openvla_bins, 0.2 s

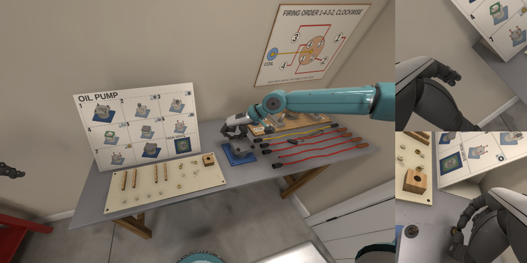R 147 26 574, 1 71 70, -93 -26 27, 2, tips 18 34 106, 21 58 108, 7 45 64. L -473 155 316, 0 71 70, 25 68 -69, 96, tips 15 12 123, 21 -106 124, 4 -106 125. Base. Head -14 44. Camera 483, 0 -71 -70

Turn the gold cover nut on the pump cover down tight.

128 129 127 127 162 160 0 128 129 128 128 128 128 128 128 128 128 128 128 128 128 128 255 128 128 128 128 128 128 128 128 128 128 128 128 128 128
